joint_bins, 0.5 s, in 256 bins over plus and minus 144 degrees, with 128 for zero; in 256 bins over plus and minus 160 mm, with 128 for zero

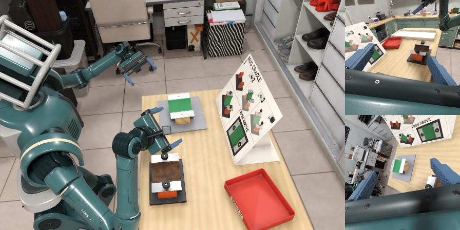R joints 35 53 15 132 -98 89 52, 423 -270 328, 75 48 -44, 16 -79 -59, 110. L joints 38 44 -19 104 124 -64 110, 467 124 265, 11 -99 -7, -94 -8 -33, 110. Torso joints 381. Base. Camera 207 -893 997, 25 68 -69, 91 -41 -6

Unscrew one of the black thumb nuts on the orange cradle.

141 133 105 125 131 132 156 255 128 128 128 128 128 128 128 255 128 128 128 128
